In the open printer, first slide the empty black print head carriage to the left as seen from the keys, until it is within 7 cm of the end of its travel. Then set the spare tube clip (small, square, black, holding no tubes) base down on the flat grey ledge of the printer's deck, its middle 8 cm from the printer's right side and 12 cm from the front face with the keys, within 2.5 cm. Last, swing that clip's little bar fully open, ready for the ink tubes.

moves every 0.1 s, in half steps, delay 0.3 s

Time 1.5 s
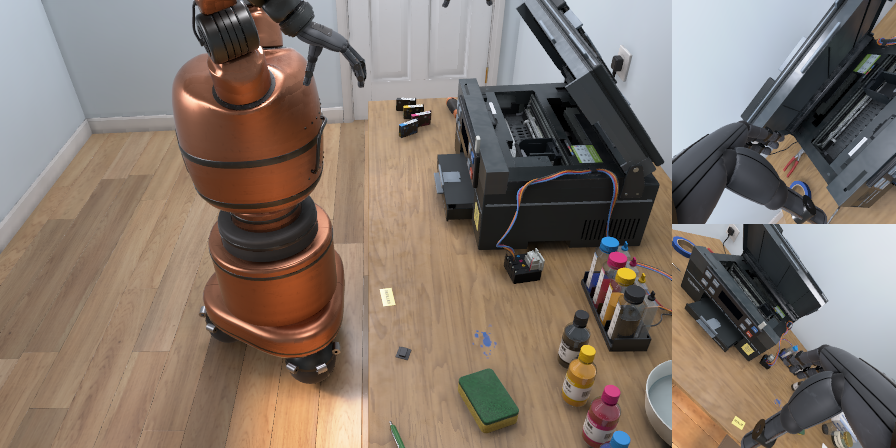C538 R487609500500600500600500496081t513490603i518589604m503590605r489590602e421525549 L563607588500600500400499504080t513510603i518411604m503411605r489410602e487546647

hold
Rt506503501i500503499m500501500
Rt531522501i501508497m500508499r500503499
Rt549548489i503521488m500519496r499511496
Rt544570472i504527481m500530487r497524487
Rt511576460i504523481m500529483r496526483
Rt489555468i502514486m500516489
Rt483530482i501503497m501508493r499507493
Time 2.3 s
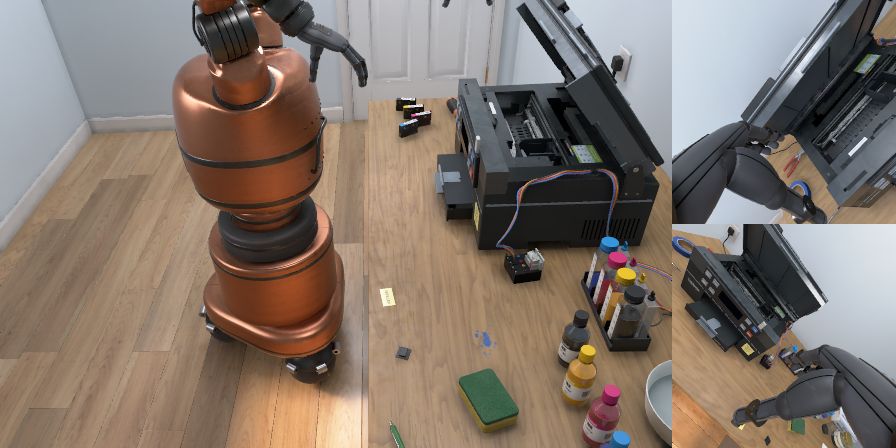C538 R487609500500600500600500496077t541507604i519597601m503598604r489593601e421525549 L563607588499600500400499504080t513510603i518411604m503411605r489410602e487546647

Rt490510494i499499501
Rt495496504i494479516m500482512r500491507
Rt492483510i492451523m499437513r502457517
Rt484470509i494432517m501415484r504424498
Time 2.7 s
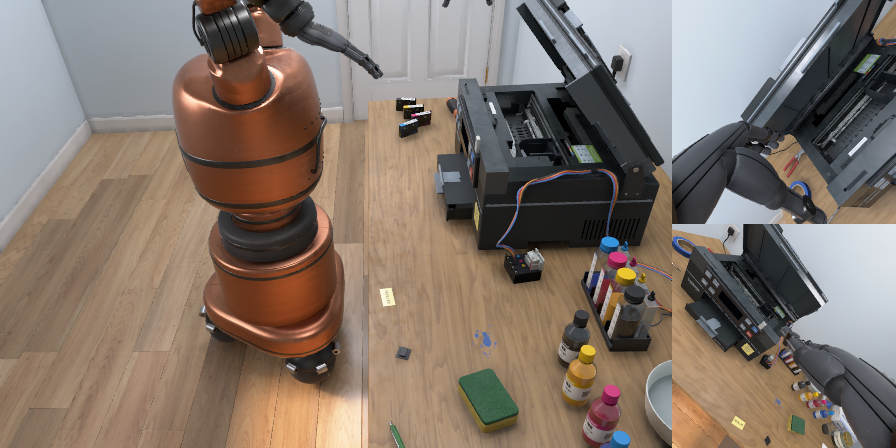C538 R487609500500600500600500496027t554582565i522618585m503625590r486619585e421525549 L563607588499600500400499504080t513510603i518411604m503411605r489410602e487546647

Rt475463501i497445506m502434464r506427466
Rt476468494m502470464r505457458
Rt485480495i500489498
Rt492490498m500498494
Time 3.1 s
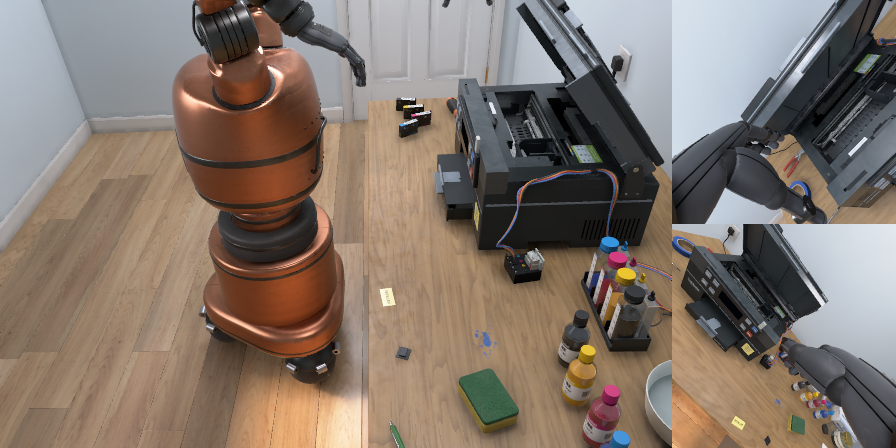C538 R487609500500600500600500496000t542570574i514575607m503567602r486577601e421525549 L563607588499600500400499504080t513510603i518411604m503411605r489410602e487546647

Rt496495498i500497499m500499495r500500495
R525510507i501496499 L491500524
R563524517501498497500 L478500559
R588534526500498496500i500497499 L469498582
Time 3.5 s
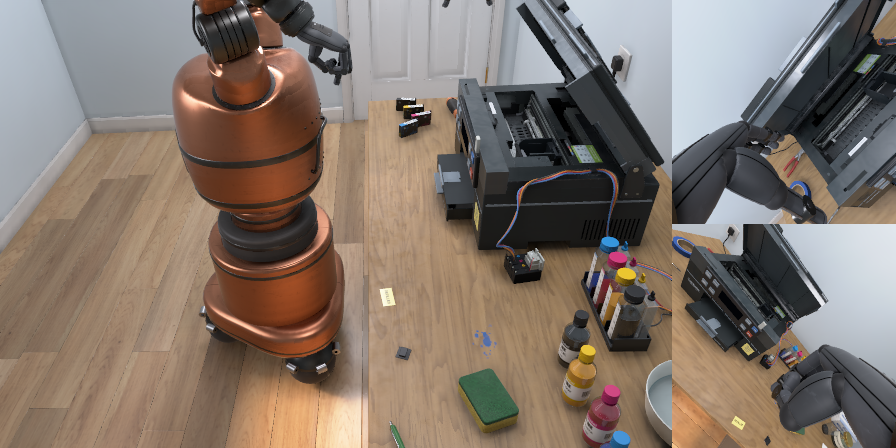C538 R487609500500600500600500496000t520540569i514545606m505537566r491534559e421525549 L563607588499600500400499504080t513510603i518411604m503411605r489410602e487546647

R595538529499498494500i500499500 L464498587
R594538527501498493500 L464498587
R595538526501496493500 L466500586
R595538526499496494500 L466500586
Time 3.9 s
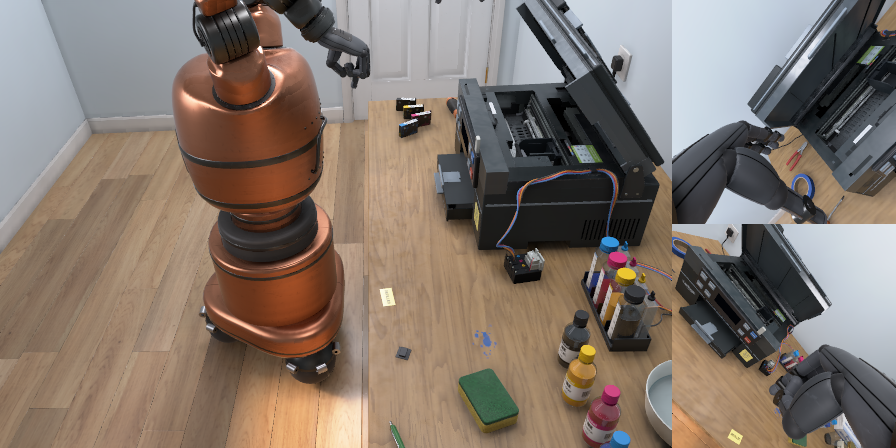C538 R498614503501600500600499497000t518537567i514541605m505536562r492534556e425526542 L559607598500600500400500504080t513510603i518411604m503411605r489410602e482542655

R596536528499498494500 L465500589
R596536528499498494500 L465498589
R596538528501498493500 L464498587
R596538528501498493500 L466500586
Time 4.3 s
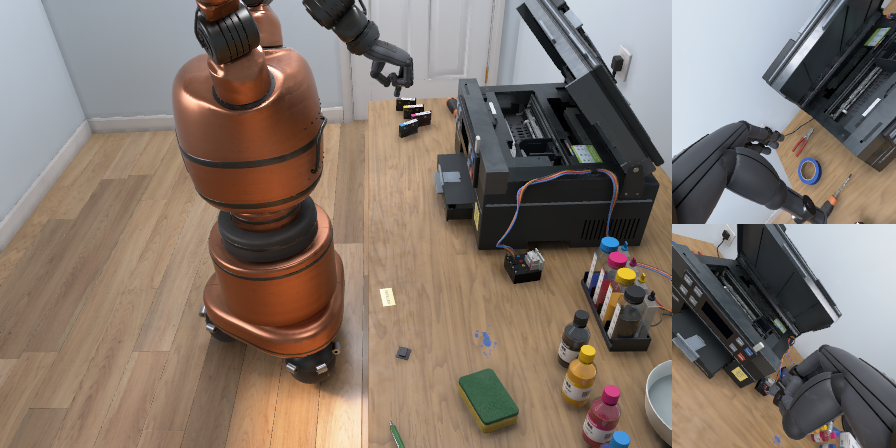C538 R519622508506600500600494500000t518537568i514541605m505536562r492534556e435531528 L552607617500600500400500504080t513510603i518411604m503411605r489410602e470536666

R594538527499498494500 L467500588
R593536525499496494500 L475500565
R590538525 L487498530
R588540521500498496500
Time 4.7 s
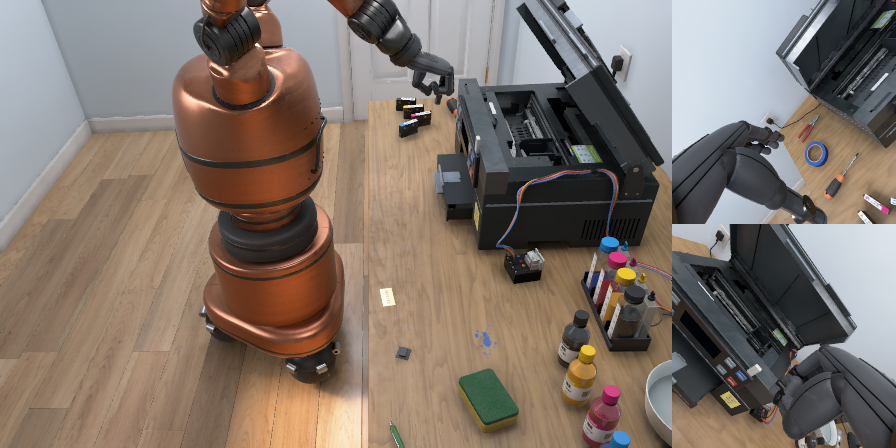C538 R540631514510599501599490501000t518537568i514541605m505536562r492534556e451539519 L544607636500600500400500504080t513510603i518411604m503411605r489410602e456532673

R585540520499498494500 L502500499
R582540518499498494500
R582538518499498494500
R582538518501498493500
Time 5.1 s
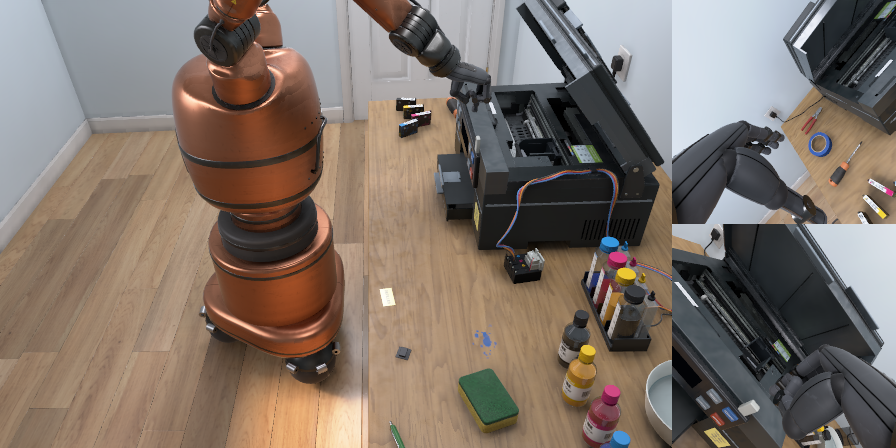C538 R559639520513599501599487504000t518537568i514541605m505536562r492534556e469549518 L541607644500600500400500504080t513510603i518411604m503411605r489410602e450531674

R581540516
R579540517500498496500
R581538521499496494500
R559528515
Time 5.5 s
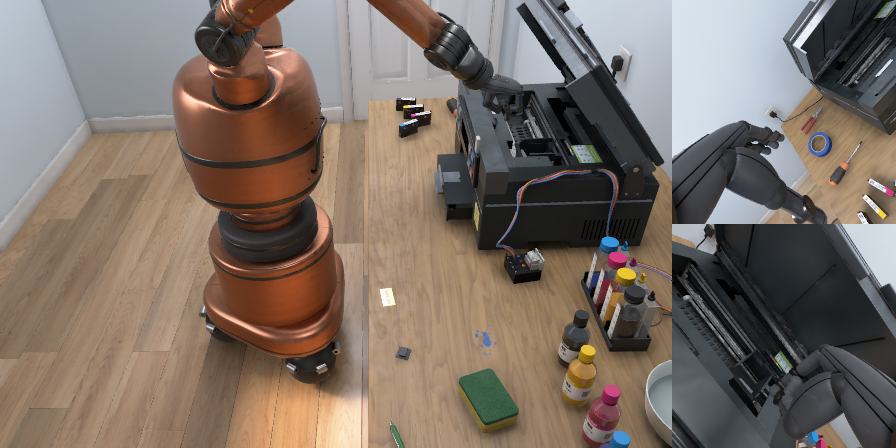C538 R577647524517598501598483505000t518537568i514541605m505536562r492534556e483561520 L541607644499600500400499504080t513510603i518411604m503411605r489410602e450531674

R526512506
hold
R497498499
hold
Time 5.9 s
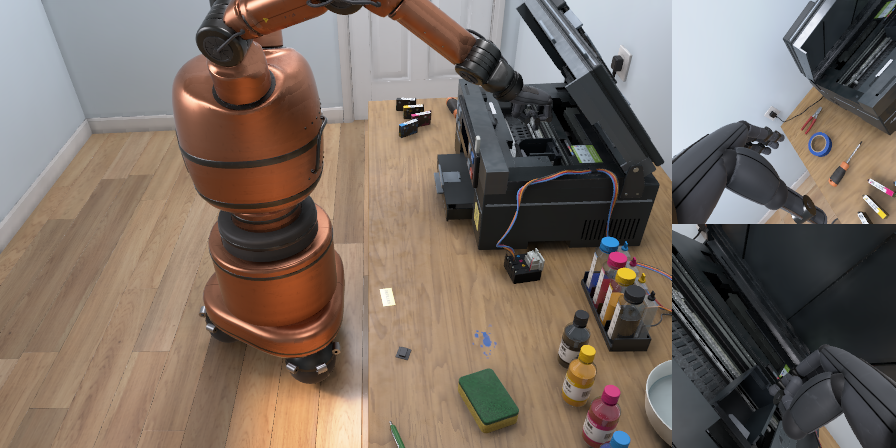C538 R593656527520598501598480507000t518537568i514541605m505536562r492534556e495574527 L541607644499600500400499504080t513510603i518411604m503411605r489410602e451531674

hold
R499520505
R498538508
R497542506
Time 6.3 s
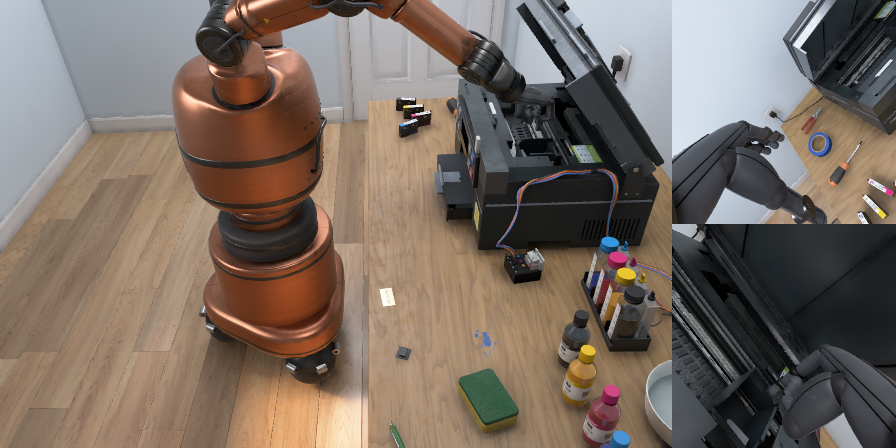C538 R594656527520598501598480507000t518537568i514541605m505536562r492534556e496575527 L541607644499600500400499504080t513510603i518411604m503411605r489410602e451531674

R499536503
R500534500
R499530503
R500518516
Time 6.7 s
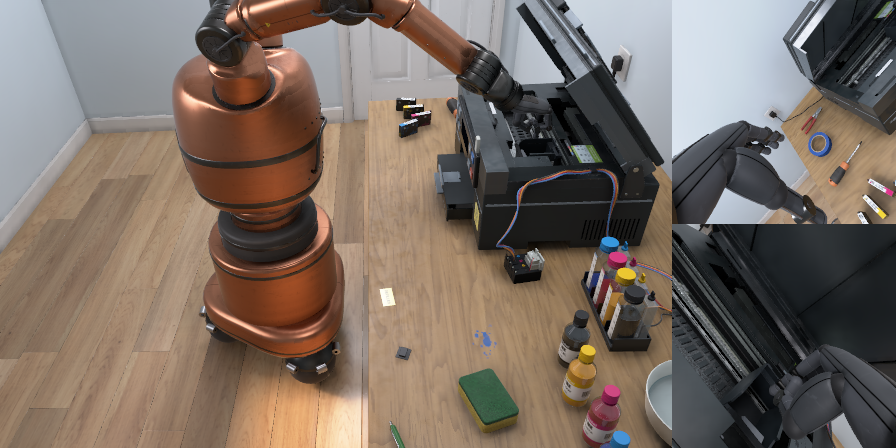C538 R594662529520598501598480507000t518537568i514541605m505536562r492534556e497579525 L541607644499600500400499504080t513510603i518411604m503411605r489410602e451531674

R500506537
R501500550
R501498555
R502500568i500499500
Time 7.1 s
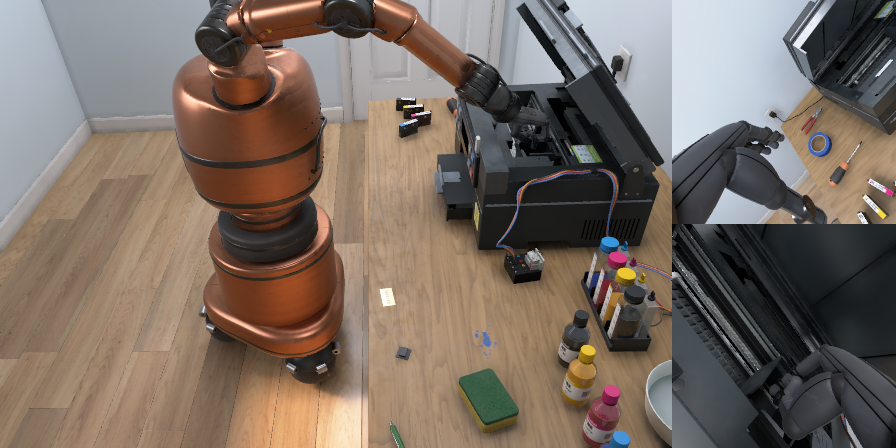C538 R594668530520598501598480507000t518537568i514541605m505536562r492534556e498584524 L541607644499600500400499504080t513510603i518411604m503411605r489410602e451531674

R502500580
R503500590
R503500597
R502500600
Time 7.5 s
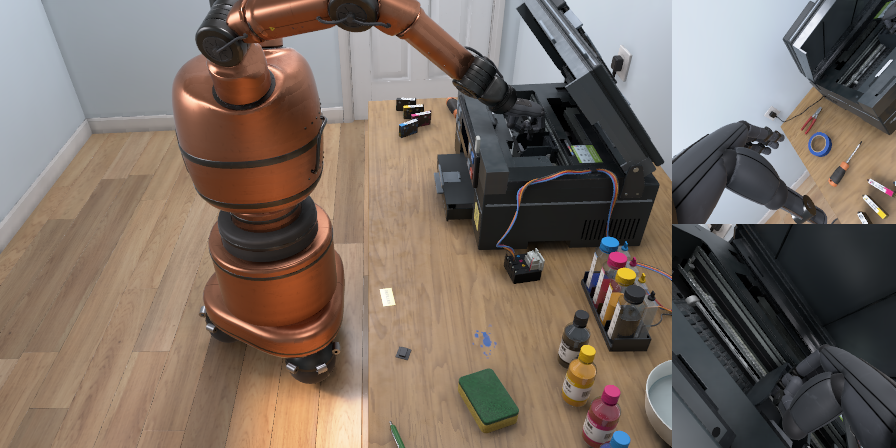C538 R594668541520598501598480506000t518537568i514541605m505536562r492534556e500582529 L541607644499600500400499504080t513510603i518411604m503411605r489410602e451531674

R502500600
R502498593
R501498587
R501500575
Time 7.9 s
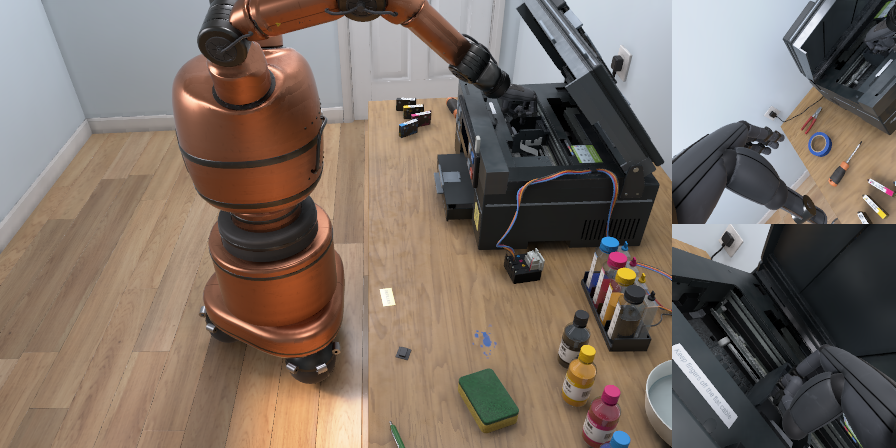C538 R595668561520598501598480506000t518537568i514540605m505536562r492534556e503581540 L541607644499600500400499504080t513510603i518411604m503411605r489410602e451531674

R502500564
R501498546
R501494530
R498476513
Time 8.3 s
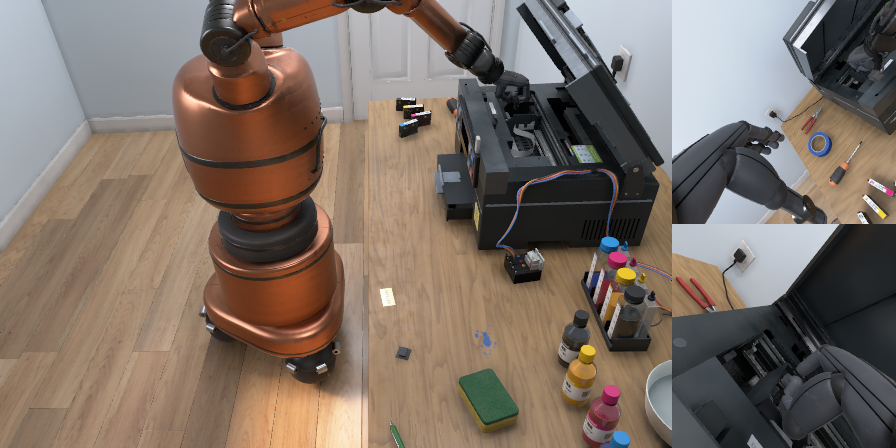C538 R595668579520598501598480507000t518537568i514540605m505536562r492534556e506581552 L541607644499600500400499504080t513510603i518411604m503411605r489410602e451531674

R495452499
R483430494i500501500
R466422492
R441420494
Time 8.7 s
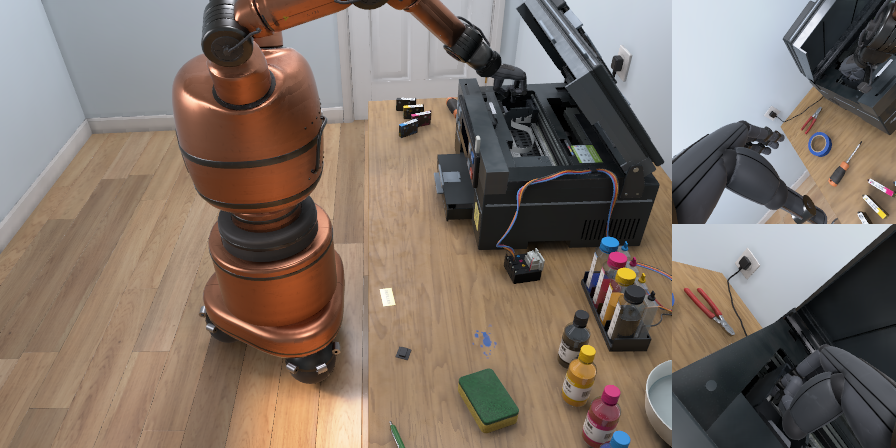C538 R595666586520598501598480507000t518537568i515539604m505536562r492534556e506580557 L541607644499600500400499504080t513510603i518411604m503411605r489410602e451531674

R428428495t500501500i500501501
R450456496500500500500i500501500
R480484497
Ri499502501
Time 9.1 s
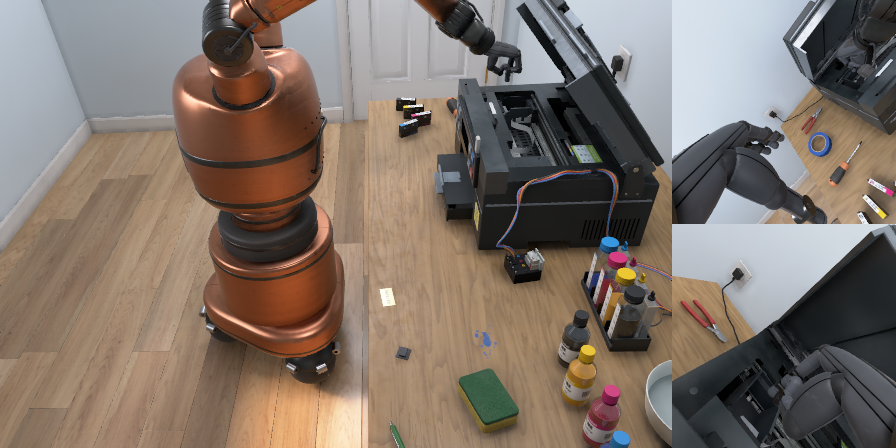C538 R588651585521598501598479507000t518536568i515538604m505536562r492534556e499565553 L541607644499600500400499504080t513510603i518411604m503411605r489410602e451531674

Ri499500500
Ri500501501
Rt500500507i499507502
Rt498493525i498524504
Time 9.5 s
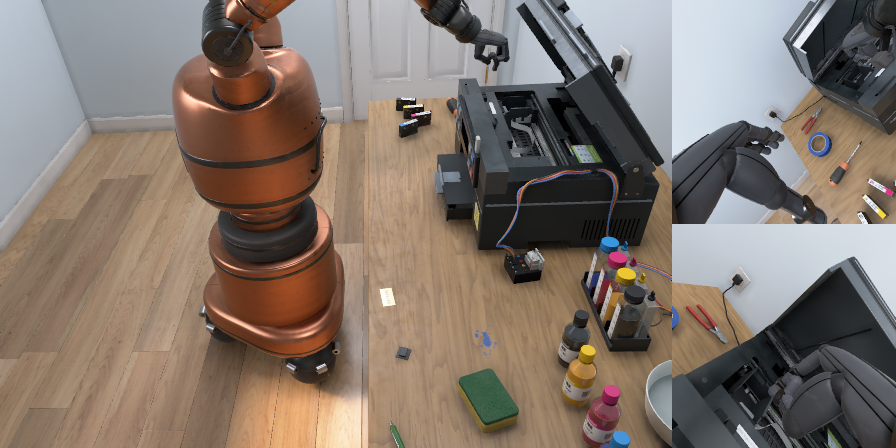C538 R582645584521598501598479507000t518537568i515539604m505536562r492534556e494559550 L541607644499600500400499504080t513510603i518411604m503411605r489410602e451531674

Rt496472536i498535502
Rt495457529i499541498
Rt497460514i500530496
Rt498474501
